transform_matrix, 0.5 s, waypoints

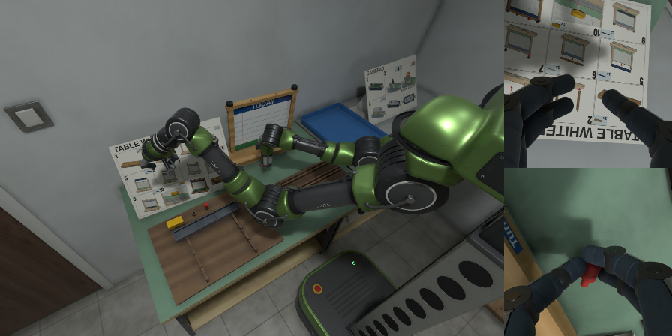R 613 196 43, 0 0 -100, -95 32 0, 3, tips 0 -10 145, 12 4 145, -12 15 147. L 611 624 274, 48 5 -88, -2 100 4, 24, tips 0 21 145, 12 -20 147, -12 -20 147. Base. Camera -37 666 874, 58 -36 -73, -52 -86 1
right matrix: -0.318 -0.948 0.002 0.613 -0.948 0.318 0.002 0.196 -0.002 -0.001 -1.000 0.043; gripper: 0.003; thumb: 0.000 -0.010 0.145; index: 0.012 0.004 0.145; middle: -0.012 0.015 0.147
left matrix: -0.878 -0.024 0.478 0.611 -0.002 0.999 0.046 0.624 -0.478 0.040 -0.877 0.274; gripper: 0.024; thumb: 0.000 0.021 0.145; index: 0.012 -0.020 0.147; middle: -0.012 -0.020 0.147
base: 0.000 0.000 0.000

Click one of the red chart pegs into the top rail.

right matrix: -0.312 -0.950 -0.004 0.613 -0.950 0.312 -0.002 0.197 0.003 0.003 -1.000 0.062; gripper: 0.000; thumb: 0.000 -0.005 0.143; index: 0.012 0.003 0.145; middle: -0.012 0.007 0.145
left index: 0.012 -0.020 0.146; middle: -0.012 -0.020 0.146
